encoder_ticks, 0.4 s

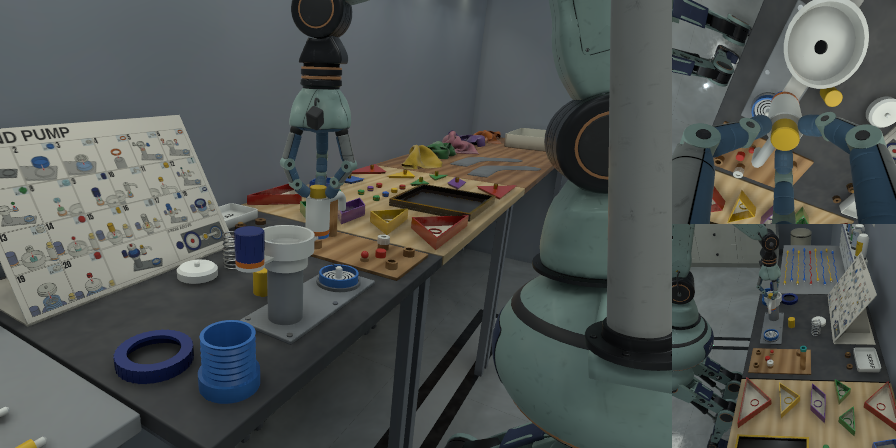R joints -17 0 124 -4 47 20, 326 103 197, 0 0 -100, 100 -1 0, 28, tips 0 -21 145, 19 12 146, -20 11 146. Torso joints 213. Base. Camera -79 701 376, 50 -81 -31, -84 -54 4
1851,2049,3458,2001,2578,2280,28,0,-21,145,19,12,146,-20,11,146,213,0,0,2048

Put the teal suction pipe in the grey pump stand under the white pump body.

1851,2038,3449,2002,2598,2278,34,0,-25,146,22,13,147,-22,12,146,213,0,0,2048
